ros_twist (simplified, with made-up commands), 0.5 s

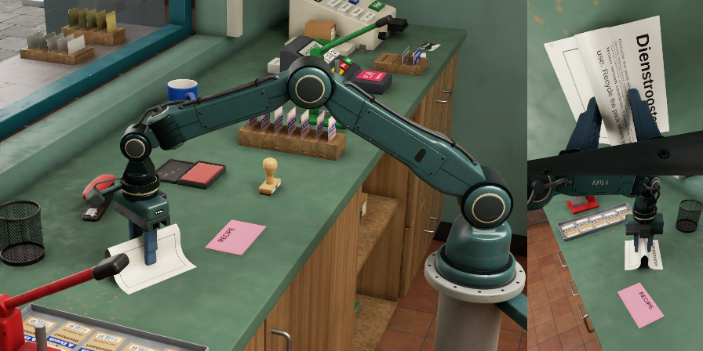R 541 -260 929, 0 0 -100, 31 -95 0, 31. Camera 899 1113 1718, -36 -84 -41, -92 39 1

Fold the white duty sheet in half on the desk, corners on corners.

twist: {linear: {x: 0.000, y: -0.002, z: 0.043}, angular: {x: 0.00, y: 0.00, z: 0.00}}
gripper: {position: 0.007}
